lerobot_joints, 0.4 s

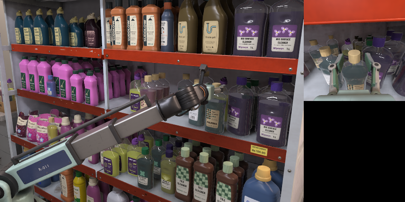R joints 58 117 150 150 75 -62 -60, 634 -579 1299, 100 0 0, 0 -100 0, 57. Torso joints 467. Base. Camera -413 -1030 1530, 78 57 -25, 59 -81 0
{"j1.pos": 58.4, "j2.pos": 116.6, "j3.pos": 150.5, "j4.pos": 150.4, "j5.pos": 74.7, "j6.pos": -62.2, "j7.pos": -59.7, "grip.pos": 60, "t1.pos": 467.2, "forward.pos": 0.0, "left.pos": 0.0, "turn_left.pos": 0.0}

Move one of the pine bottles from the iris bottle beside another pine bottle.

{"j1.pos": 56.7, "j2.pos": 116.2, "j3.pos": 156.2, "j4.pos": 156.2, "j5.pos": 73.9, "j6.pos": -60.5, "j7.pos": -59.7, "grip.pos": 60, "t1.pos": 467.2, "forward.pos": 0.0, "left.pos": 0.1, "turn_left.pos": 0.0}
